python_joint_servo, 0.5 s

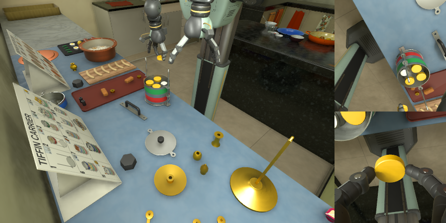R joints 105 24 -108 129 -68 12 -67, 334 -66 1062, -17 3 -99, -16 -99 0, 38, tips 0 -29 145, 23 88 140, 0 27 147, -23 87 140. L joints 135 45 -127 123 -72 25 -53, 448 244 1182, -1 0 -100, 83 -56 0, 126, tips 0 86 139, 23 -84 140, 0 -84 140, -23 -84 140. Torso joints 864. Base. Camera 937 600 1456, -53 -53 -67, -72 69 2
right.servo_j([1.830, 0.413, -1.885, 2.245, -1.195, 0.210, -1.165])
right.gripper.move(0.038)
right.move_thumb(0.000, -0.029, 0.145)
right.move_index(0.023, 0.088, 0.140)
right.move_middle(0.000, 0.027, 0.147)
right.move_ring(-0.023, 0.087, 0.140)
left.servo_j([2.364, 0.791, -2.208, 2.140, -1.258, 0.432, -0.920])
left.gripper.move(0.126)
left.move_thumb(0.000, 0.086, 0.139)
left.move_index(0.023, -0.084, 0.140)
left.move_middle(0.000, -0.084, 0.140)
left.move_ring(-0.023, -0.084, 0.140)
torso.move(0.864)
base.move(0.000, 0.000, 0.000)

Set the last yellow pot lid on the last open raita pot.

right.servo_j([1.766, 0.262, -1.830, 2.025, -1.189, 0.208, -0.841])
right.gripper.move(0.023)
right.move_thumb(0.000, -0.026, 0.145)
right.move_middle(0.000, 0.021, 0.145)
right.move_ring(-0.023, 0.088, 0.139)
left.move_thumb(0.000, 0.086, 0.138)
left.move_index(0.023, -0.085, 0.140)
